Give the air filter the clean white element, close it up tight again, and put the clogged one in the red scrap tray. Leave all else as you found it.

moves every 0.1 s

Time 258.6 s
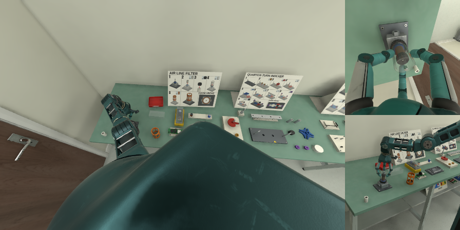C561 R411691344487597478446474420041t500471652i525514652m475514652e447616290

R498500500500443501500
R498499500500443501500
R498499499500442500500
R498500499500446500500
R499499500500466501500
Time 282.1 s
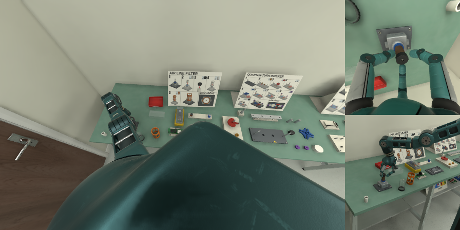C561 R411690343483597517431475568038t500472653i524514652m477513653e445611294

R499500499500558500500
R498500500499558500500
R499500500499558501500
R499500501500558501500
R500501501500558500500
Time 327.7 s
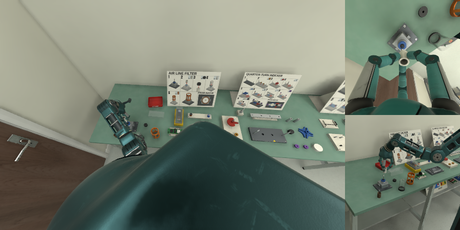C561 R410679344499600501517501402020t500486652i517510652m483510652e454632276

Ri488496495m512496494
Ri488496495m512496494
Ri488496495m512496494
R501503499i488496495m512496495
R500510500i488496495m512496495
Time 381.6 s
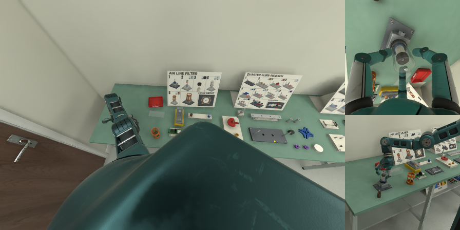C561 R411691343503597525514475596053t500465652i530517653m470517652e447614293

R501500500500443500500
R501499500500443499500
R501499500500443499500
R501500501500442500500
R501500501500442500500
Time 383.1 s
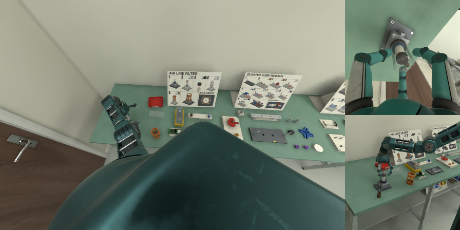C561 R411691343500597475499475403053t500465652i530517653m470517652e449620288

R499500500500444500500
R499500500500460501500
R500500501501482501500
R501500500
R501500500500500500500
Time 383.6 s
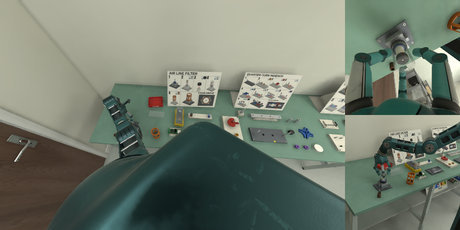C561 R411691343511597479543476413053t500465652i530517653m470517652e450621287

hold
Ri499499500
Rt500504501i495497500m504498501
R500500499500501500500
Rt500504500i495497500m504498500
R500500500500501500500t500506500i495497500m505497500
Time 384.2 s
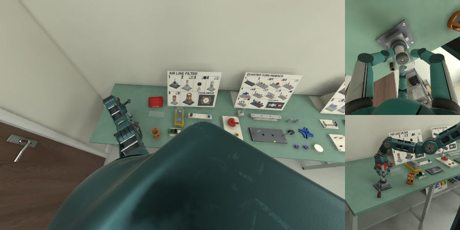C561 R411691343510597478542476412045t500468653i526515653m473516653e450621287

R500500500499502500500t500501500i499500500m506497500
R500500500500504500500t500502499i497498499m504498499
R500500499500519500500t500508497i489494495m511494495
R501500499500540500500t500514495i482490492m517490492
R502500500499554500500t500517494i480488490m519489490
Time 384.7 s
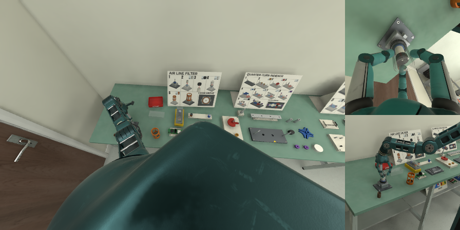C561 R411691343501597475505475403041t500470652i524514652m475514653e450621287

R502500500500558500500
R502500499500558499500
R501499499500558499500t500515494m519489491
R501499499499558500500
R501500498500558500500
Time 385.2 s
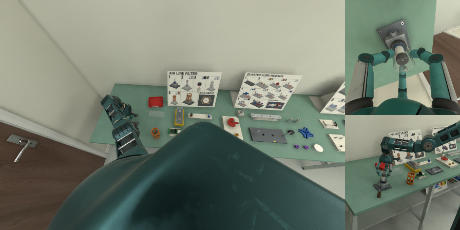C561 R411691343479597487418475449041t500471652i524514652m475514653e447618289

R501499498500558500500
R500499498499557500500
R500500498499558500500
R500499498500558500500
R499499499500558500500
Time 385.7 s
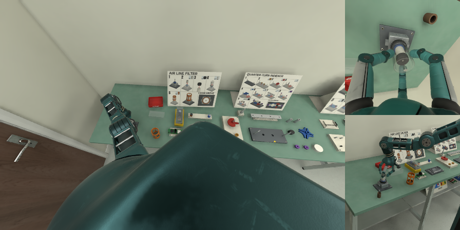C561 R411691342478597510410476537041t500471652i524514652m475514653e446613292

R499499499499558501500
R499499499500558501500
R499499499500557501500
R499499500500557500500
R499500500500558500500
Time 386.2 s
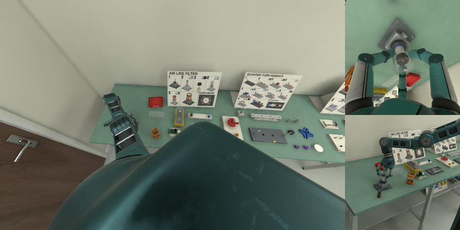C561 R411691342500597524498476597041t500470652i524514652m475514653e446612293

R499500500500558501500
R499499501501558501500
R499499501501558500500
R499500501501558500500
R500500501501558501500
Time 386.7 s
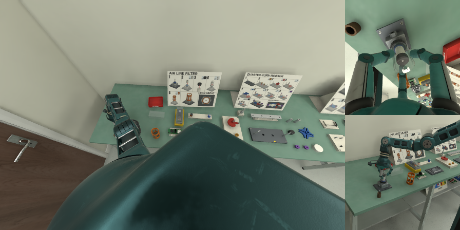C561 R411691343522597512584475549041t500471652i524514652m475514653e449616291

R500499501501558501500
R500499501501558500500
R500500501501558499500
R501500501501558499500
R501499501501557500500
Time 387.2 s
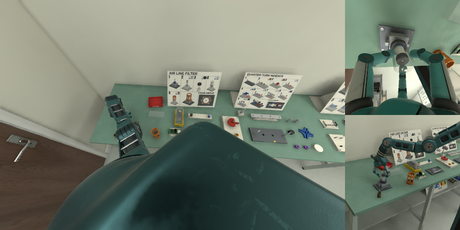C561 R410691343521597486583475451041t500470652i524514652m475514653e450620288

R501499501501541500500
R500499500501518499500
R500499500501504499500
hold
Rt500514495i483489492m518490491
Rt500506498i492495497m508495497
R499499500501499499500t500499500i500500501m500500501
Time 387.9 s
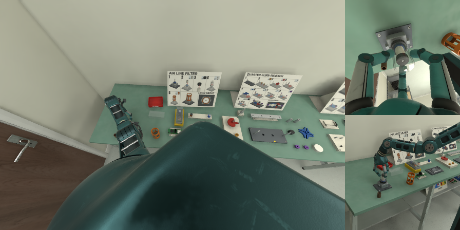C561 R410691343516597482568476430041t500470652i525514652m475514653e450621288

R499499500501497499500t500499500i501500500m499501500
R500500500500496499500t500499500i501500500m499501500
R500500499500480499500t500498500i501500499m498501499
R500500499500459500500t500496500i502501499m497502500
R500500499500446500500i502501499m497502500
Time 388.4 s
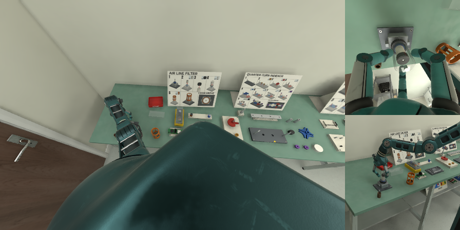C561 R410691343522597488585475454048t500467652i528516653m472516653e450620288

R500500499500443500500t500499500
R500500498500442500500i502501500m498501500
R501500499500442501500
R501500499500442500500
R501500499500443500500t500499500
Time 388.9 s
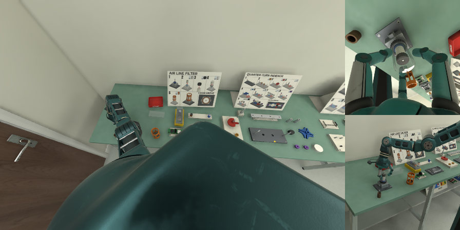C561 R411691343521597514582475552053t500466652i530517652m470518653e449618291

R501499499499443500500
R502500499499442500500
R502500500500442500500
R501500499500442500500
R501499500500442499500
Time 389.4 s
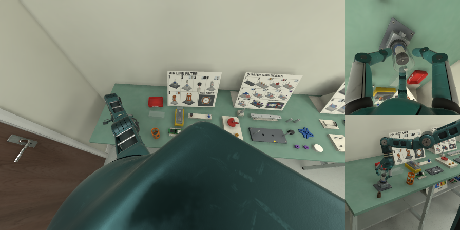C561 R411692343501597525506475597054t500465652i530517652m469518653e447613293

R501499500500442499500
R501500501500443499500
R501500501500443500500
R501499501500442500500
R501500500500442499500
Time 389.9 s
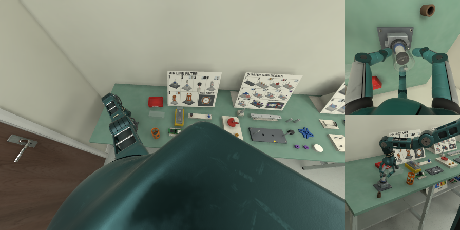C561 R411691343479597513418475552054t500465652i530517652m469518653e446613293

R500500501500442499500
R499500501500442500500
R499500501500443500500
R499501501501443500500
R499500502501442500500
